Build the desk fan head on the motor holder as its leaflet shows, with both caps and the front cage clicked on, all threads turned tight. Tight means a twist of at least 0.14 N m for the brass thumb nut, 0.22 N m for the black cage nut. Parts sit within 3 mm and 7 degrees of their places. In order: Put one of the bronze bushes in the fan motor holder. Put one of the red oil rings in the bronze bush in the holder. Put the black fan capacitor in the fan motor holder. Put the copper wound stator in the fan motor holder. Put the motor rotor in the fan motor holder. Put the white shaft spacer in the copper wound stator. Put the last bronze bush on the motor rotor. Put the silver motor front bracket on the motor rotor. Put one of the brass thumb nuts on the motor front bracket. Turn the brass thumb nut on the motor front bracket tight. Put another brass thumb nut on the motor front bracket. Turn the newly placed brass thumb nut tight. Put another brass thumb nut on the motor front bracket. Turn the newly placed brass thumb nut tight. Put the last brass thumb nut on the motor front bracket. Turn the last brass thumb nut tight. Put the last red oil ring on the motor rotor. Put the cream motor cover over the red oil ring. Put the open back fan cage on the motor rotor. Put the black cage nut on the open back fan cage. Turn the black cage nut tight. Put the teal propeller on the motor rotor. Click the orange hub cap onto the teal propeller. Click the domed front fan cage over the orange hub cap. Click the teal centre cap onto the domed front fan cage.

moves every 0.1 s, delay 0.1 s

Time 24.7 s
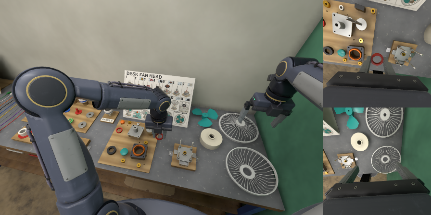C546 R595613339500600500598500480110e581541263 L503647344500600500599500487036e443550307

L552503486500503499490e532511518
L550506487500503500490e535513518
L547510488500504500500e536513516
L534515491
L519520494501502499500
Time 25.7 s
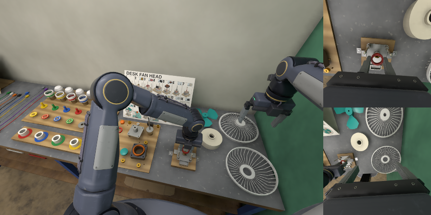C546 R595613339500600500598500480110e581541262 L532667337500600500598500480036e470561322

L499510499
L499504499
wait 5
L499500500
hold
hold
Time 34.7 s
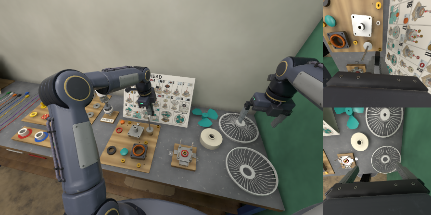C546 R595613339500600500598500480110e582541262 L489642380515599496530499595013e445557317

L525465465
L528476461500498500500
L530483457
L532491454500498500500
L533497454
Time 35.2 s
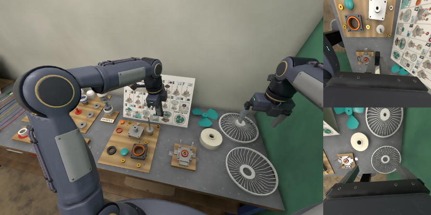C546 R595613339500600500598500480110e581541263 L502626362515599496527500596013e446548305

L532502454499498499500
L532505455
L531511456500498500500
L529518458500498500500
L526528462e515502504
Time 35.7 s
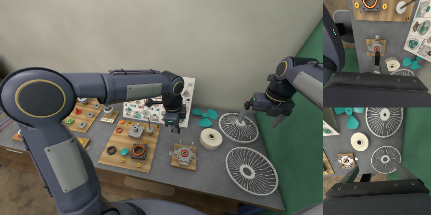C546 R595613339500600500598500480110e581541263 L520628338515599496523500597013e451543298

L521536469500499499500e518505510
L514543479500498499500
L507546488
L503544494500499500500
L500538498
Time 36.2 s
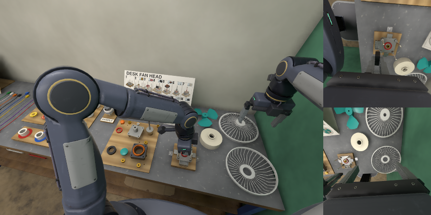C546 R595613339500600500598500480110e581541263 L530648324515599497521500598013e461546303

L499534499
L499529500
L499520499
L499511499
L499504499
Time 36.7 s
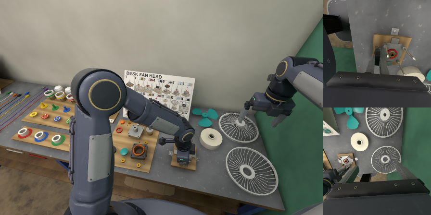C546 R595613339500600500598500480110e581541263 L530665324515599497520500598013e470551309

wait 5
L499500500
hold
hold
hold
L500499499500498500500
L501500499500497500500
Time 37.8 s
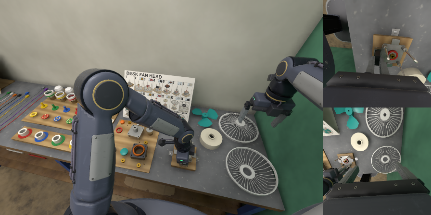C546 R595613339500600500598500480110e581541263 L530667324515599497520500598013e470551310

L501501499
L500502499500499500500
hold
hold
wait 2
L499503500
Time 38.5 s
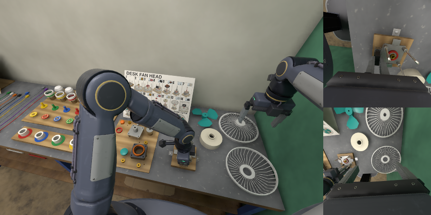C546 R595613339500600500598500480110e581541263 L530668324515599497517500599013e472551310

L499506500
hold
L499503499
hold
hold
L499500499e499501502
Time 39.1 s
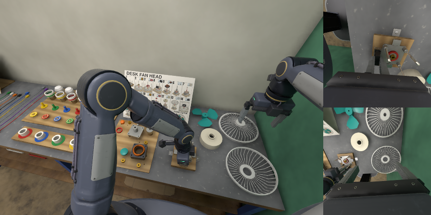C546 R595613339500600500598500480110e581541263 L531668324516599497517500599013e472552310

L499496499e496500501
L498495499500502500500
L497496499500503500500
L497498499500503500500
L499499500
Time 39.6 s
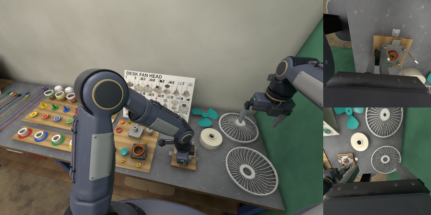C546 R595613339500600500598500480110e581541263 L530667324515599497520500598013e470551311

hold
hold
L499502499
L500504499
L500504499
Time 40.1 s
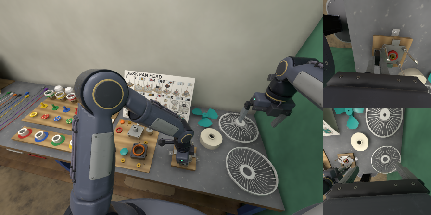C546 R595613339500600500598500480110e581541263 L530668324515599496520500598013e470552311

L500503500
L499502499
hold
hold
hold
L499503500
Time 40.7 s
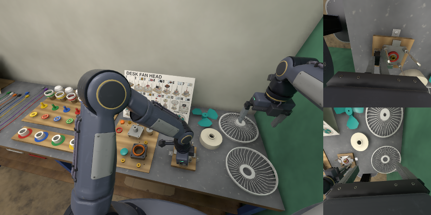C546 R595613339500600500598500480110e581541263 L530669324515599496520500598013e471552312

L499505500
L500504499
L500501499
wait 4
L499500499
hold
hold
L499500499500500500510
L499500499500500500509
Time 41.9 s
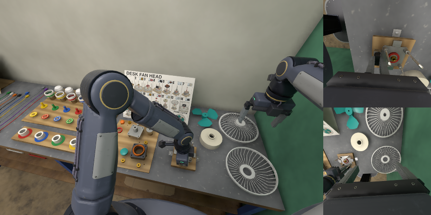C546 R595613339500600500598500480110e581541263 L530671324515599497520500598013e472553312

hold
hold
hold
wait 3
L499487499
L499473499
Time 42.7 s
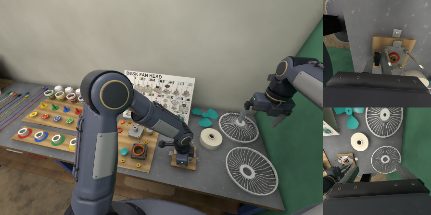C546 R595613339500600500598500480110e581541263 L530671324515599496520500598022e472553312

L499463500
L499460500
L497467500500503500500
L494477500500507500540
L486486502500512501540
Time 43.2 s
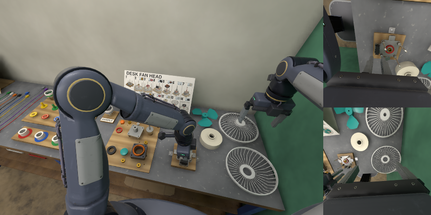C546 R595613339500600500598500480110e581541263 L529654324515599497522500598022e463547305

L479489504501515502540
L473492505501517502540
L471494506501518502540e478501500
L470496507501519502540
L471497507501519502527
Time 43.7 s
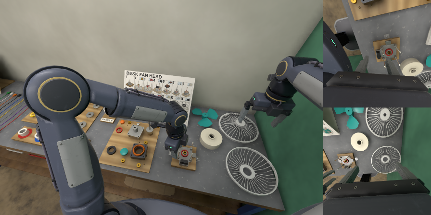C546 R595613339500600500598500480110e581541263 L518648327511599494548500588058e453546303

L472498506501518502500
L471499506501518502500
L471499507501518501500
L471500507502518501500
L471500507502519501500
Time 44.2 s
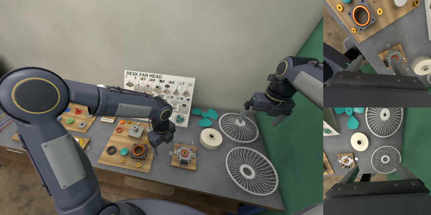C546 R595613339500600500598500480110e581541263 L503647331506600493575500567085e444546301

L471501507502519502500
L471502507502518502500
L471504507502518501500
L472506507502518501500
L473509506502518501500
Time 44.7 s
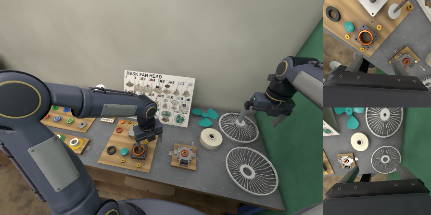C546 R595613339500600500598500480110e581541263 L488649335502600495593500537085e437545297

L475512506502518501500
L478516506502518500500
L482520505502519500500
L486523503502518500500
L491523501502515500500
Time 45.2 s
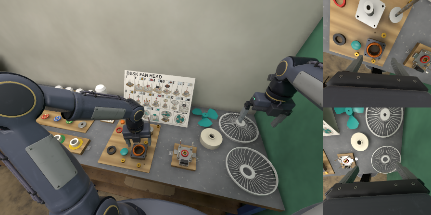C546 R595613339500600500598500480110e582541263 L476656339501600498600499504085e433547297

L496520500502512500500e497509515
L499514499
L499509499
L500504500500500500500
hold
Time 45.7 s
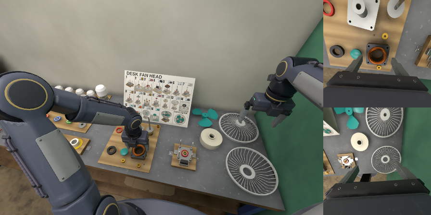C546 R595613339500600500598500480110e582541263 L473666339501600500599499487085e432551303

L500500499
hold
L500501499
L500509500
L500517500
